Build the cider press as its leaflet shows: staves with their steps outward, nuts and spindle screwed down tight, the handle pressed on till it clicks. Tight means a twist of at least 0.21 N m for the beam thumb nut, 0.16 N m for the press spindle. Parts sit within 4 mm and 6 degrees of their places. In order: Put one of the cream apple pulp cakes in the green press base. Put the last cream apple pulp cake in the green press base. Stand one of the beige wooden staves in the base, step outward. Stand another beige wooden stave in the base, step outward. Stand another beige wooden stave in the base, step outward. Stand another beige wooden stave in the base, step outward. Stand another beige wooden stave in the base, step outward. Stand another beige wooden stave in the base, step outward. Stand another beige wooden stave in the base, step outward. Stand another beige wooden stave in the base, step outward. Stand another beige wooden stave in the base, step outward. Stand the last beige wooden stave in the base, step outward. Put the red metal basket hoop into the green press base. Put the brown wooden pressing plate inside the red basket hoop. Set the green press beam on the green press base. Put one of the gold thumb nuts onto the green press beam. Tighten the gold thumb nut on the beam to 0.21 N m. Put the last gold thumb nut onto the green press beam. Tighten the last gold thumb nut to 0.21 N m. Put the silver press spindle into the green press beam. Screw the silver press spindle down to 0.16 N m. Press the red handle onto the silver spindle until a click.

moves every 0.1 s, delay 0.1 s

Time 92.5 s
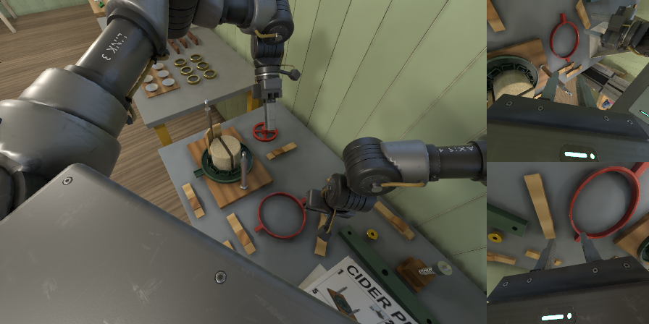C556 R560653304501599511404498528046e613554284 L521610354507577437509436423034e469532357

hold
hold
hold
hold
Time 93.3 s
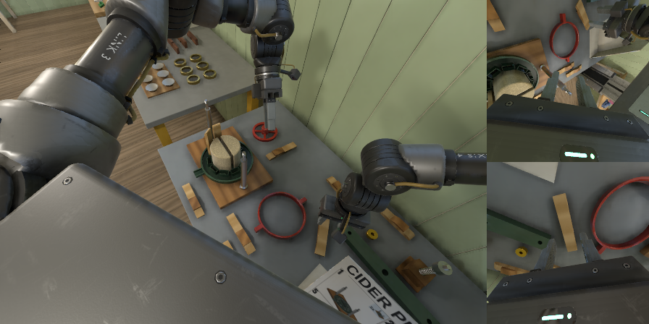C556 R566658298500600500406500534046e615560282 L521610354507577437509437423034e469532357

R500534498
R500526499
R500519499
R500511500
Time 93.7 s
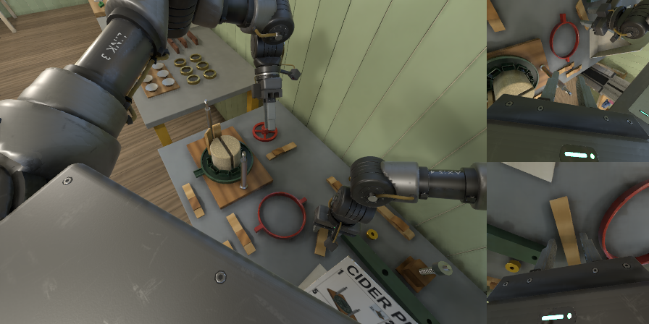C556 R566670297501600500406501534046e614567282 L521610354507577437509436423034e469532357

hold
hold
hold
R500500500500500500460
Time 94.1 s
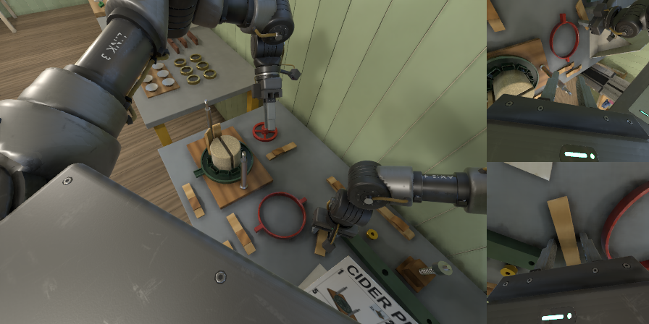C556 R566672297501600500406501533046e614570281 L521610354507577437509436423034e469532357

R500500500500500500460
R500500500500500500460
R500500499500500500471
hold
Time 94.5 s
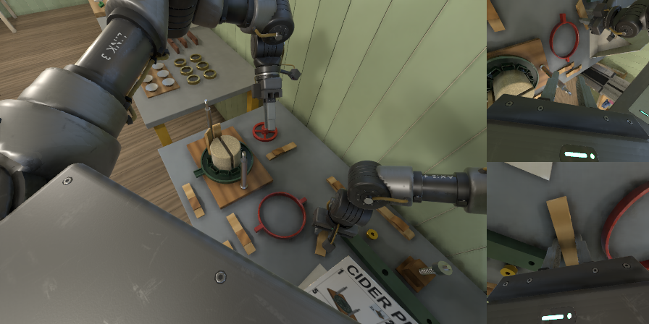C556 R566672297501600500406501533027e614570281 L521610354507577437509436423034e469532357

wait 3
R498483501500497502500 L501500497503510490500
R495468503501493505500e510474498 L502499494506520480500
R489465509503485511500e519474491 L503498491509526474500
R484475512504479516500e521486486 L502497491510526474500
